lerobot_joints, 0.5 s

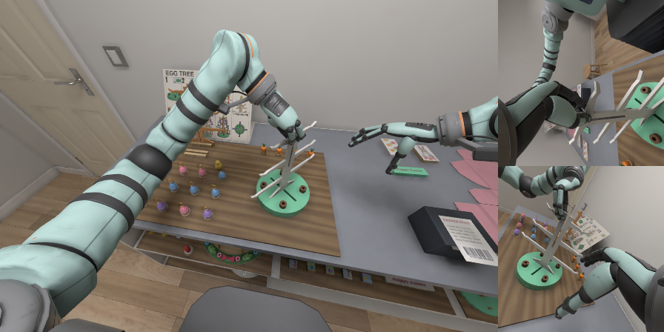R joints 52 82 -29 109 134 -67 7, 471 -224 232, -6 32 -94, 64 74 21, 81, tips 13 -10 103, 20 89 104, 6 90 105. L joints 75 27 -26 93 130 -110 -31, 468 -27 269, 33 -34 -88, 66 75 -4, 1, tips 12 -32 104, 20 -46 105, 5 -47 105. Torso joints 244. Base. Head 10 41. Camera 142 13 518, 66 13 -74, 16 -99 -2
{"right_j1.pos": 52.0, "right_j2.pos": 81.5, "right_j3.pos": -29.1, "right_j4.pos": 109.1, "right_j5.pos": 134.5, "right_j6.pos": -66.8, "right_j7.pos": 7.0, "right_grip.pos": 100, "right_thumb_x.pos": 12.7, "right_thumb_y.pos": -10.5, "right_thumb_z.pos": 103.3, "right_index_x.pos": 19.8, "right_index_y.pos": 89.0, "right_index_z.pos": 104.3, "right_middle_x.pos": 5.6, "right_middle_y.pos": 89.6, "right_middle_z.pos": 105.3, "left_j1.pos": 75.3, "left_j2.pos": 26.6, "left_j3.pos": -25.7, "left_j4.pos": 93.3, "left_j5.pos": 130.0, "left_j6.pos": -110.0, "left_j7.pos": -31.3, "left_grip.pos": 2, "left_thumb_x.pos": 12.0, "left_thumb_y.pos": -32.4, "left_thumb_z.pos": 104.4, "left_index_x.pos": 19.9, "left_index_y.pos": -46.1, "left_index_z.pos": 105.3, "left_middle_x.pos": 4.8, "left_middle_y.pos": -46.8, "left_middle_z.pos": 105.1, "t1.pos": 244.1, "forward.pos": 0.0, "left.pos": 0.0, "turn_left.pos": 0.0, "pan.pos": 9.6, "tilt.pos": 40.6}

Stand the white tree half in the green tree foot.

{"right_j1.pos": 52.0, "right_j2.pos": 81.5, "right_j3.pos": -29.1, "right_j4.pos": 109.1, "right_j5.pos": 134.5, "right_j6.pos": -66.8, "right_j7.pos": 7.0, "right_grip.pos": 100, "right_thumb_x.pos": 12.6, "right_thumb_y.pos": -10.3, "right_thumb_z.pos": 103.3, "right_index_x.pos": 19.8, "right_index_y.pos": 89.0, "right_index_z.pos": 104.3, "right_middle_x.pos": 5.0, "right_middle_y.pos": 89.6, "right_middle_z.pos": 105.3, "left_j1.pos": 75.2, "left_j2.pos": 26.5, "left_j3.pos": -25.7, "left_j4.pos": 93.0, "left_j5.pos": 129.9, "left_j6.pos": -110.0, "left_j7.pos": -31.5, "left_grip.pos": 11, "left_thumb_x.pos": 11.8, "left_thumb_y.pos": -28.9, "left_thumb_z.pos": 103.9, "left_index_x.pos": 20.1, "left_index_y.pos": -50.5, "left_index_z.pos": 105.5, "left_middle_x.pos": 4.8, "left_middle_y.pos": -51.2, "left_middle_z.pos": 105.4, "t1.pos": 244.1, "forward.pos": 0.1, "left.pos": -0.1, "turn_left.pos": 0.0, "pan.pos": 9.6, "tilt.pos": 40.6}
